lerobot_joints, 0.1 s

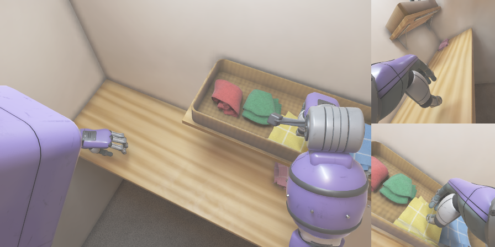R joints 72 38 -17 98 42 -103 19, 558 -291 1184, 4 1 -100, 100 -1 4, 16, tips 15 33 124, 21 63 125, 4 65 125, -13 63 122. L joints 9 40 -1 108 84 -59 -56, 396 200 901, 18 -29 -94, -50 80 -34, 39, tips 14 -20 125, 21 -74 126, 3 -75 125, -13 -75 122. Torso joints 505. Base. Camera 183 -213 1748, 42 26 -87, 44 -90 -5
{"right_j1.pos": 72.5, "right_j2.pos": 38.0, "right_j3.pos": -16.8, "right_j4.pos": 97.5, "right_j5.pos": 41.8, "right_j6.pos": -102.7, "right_j7.pos": 18.8, "right_grip.pos": 16, "right_thumb_x.pos": 15.2, "right_thumb_y.pos": 32.8, "right_thumb_z.pos": 123.7, "right_index_x.pos": 21.1, "right_index_y.pos": 62.6, "right_index_z.pos": 124.9, "right_middle_x.pos": 4.0, "right_middle_y.pos": 64.6, "right_middle_z.pos": 124.6, "right_ring_x.pos": -12.6, "right_ring_y.pos": 63.0, "right_ring_z.pos": 121.8, "left_j1.pos": 9.1, "left_j2.pos": 39.6, "left_j3.pos": -1.1, "left_j4.pos": 108.1, "left_j5.pos": 83.8, "left_j6.pos": -59.2, "left_j7.pos": -55.7, "left_grip.pos": 41, "left_thumb_x.pos": 14.4, "left_thumb_y.pos": -19.9, "left_thumb_z.pos": 124.6, "left_index_x.pos": 21.3, "left_index_y.pos": -73.7, "left_index_z.pos": 125.6, "left_middle_x.pos": 3.5, "left_middle_y.pos": -74.5, "left_middle_z.pos": 125.4, "left_ring_x.pos": -12.9, "left_ring_y.pos": -74.7, "left_ring_z.pos": 121.9, "t1.pos": 505.0, "forward.pos": 0.0, "left.pos": 0.0, "turn_left.pos": 0.0}

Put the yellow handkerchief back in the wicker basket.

{"right_j1.pos": 71.8, "right_j2.pos": 37.2, "right_j3.pos": -18.4, "right_j4.pos": 93.5, "right_j5.pos": 40.9, "right_j6.pos": -101.0, "right_j7.pos": 17.3, "right_grip.pos": 11, "right_thumb_x.pos": 15.7, "right_thumb_y.pos": 39.0, "right_thumb_z.pos": 122.3, "right_index_x.pos": 21.1, "right_index_y.pos": 59.6, "right_index_z.pos": 124.5, "right_middle_x.pos": 4.0, "right_middle_y.pos": 62.2, "right_middle_z.pos": 124.6, "right_ring_x.pos": -12.6, "right_ring_y.pos": 61.3, "right_ring_z.pos": 121.7, "left_j1.pos": 9.0, "left_j2.pos": 39.6, "left_j3.pos": -1.0, "left_j4.pos": 108.2, "left_j5.pos": 83.8, "left_j6.pos": -59.2, "left_j7.pos": -55.7, "left_grip.pos": 41, "left_thumb_x.pos": 14.7, "left_thumb_y.pos": -20.4, "left_thumb_z.pos": 124.6, "left_index_x.pos": 21.2, "left_index_y.pos": -73.7, "left_index_z.pos": 125.6, "left_middle_x.pos": 3.5, "left_middle_y.pos": -74.6, "left_middle_z.pos": 125.4, "left_ring_x.pos": -12.8, "left_ring_y.pos": -74.8, "left_ring_z.pos": 121.9, "t1.pos": 505.0, "forward.pos": -0.2, "left.pos": 0.0, "turn_left.pos": 0.0}
